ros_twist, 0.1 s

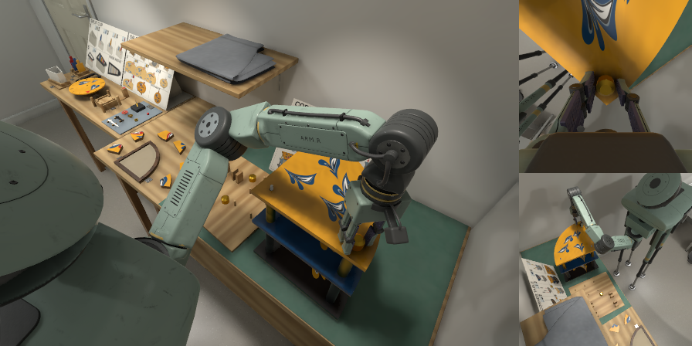R 464 -351 1120, 0 0 -100, 52 -86 0, 37. Base. Camera 116 -299 1604, 64 29 -71, 41 -91 0

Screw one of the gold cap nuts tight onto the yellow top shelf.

twist: {linear: {x: -0.008, y: 0.002, z: -0.005}, angular: {x: 0.00, y: 0.01, z: 1.15}}
gripper: {position: 0.037}
cmd_vel: {linear: {x: 0.000, y: 0.000}, angular: {z: 0.00}}
